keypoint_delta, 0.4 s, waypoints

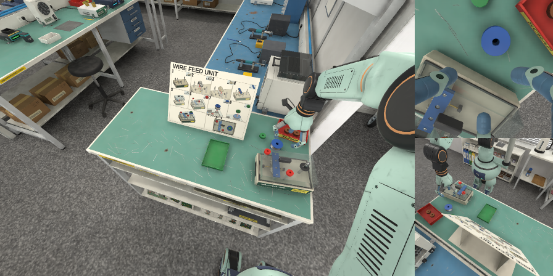R 330 564 404, -1 100 0, 99 1 -15, 68, tips 0 -42 147, 36 21 147, -36 21 147. Base. Camera 1525, 0 82 58, 100 0 0

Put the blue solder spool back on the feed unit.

R505564539514501435490499569t500500500i500500500m500500500 B499500500
